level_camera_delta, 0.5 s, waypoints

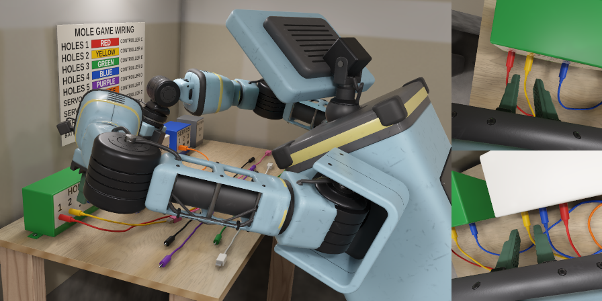R -214 417 1168, -34 93 -13, 33 24 91, 22. L -276 418 966, -28 95 10, 35 0 94, 22. Base. Camera 506, 2 30 96, 100 -6 0

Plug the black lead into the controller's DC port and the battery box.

R502498500499500499500 L510498496500500500500 B500499498
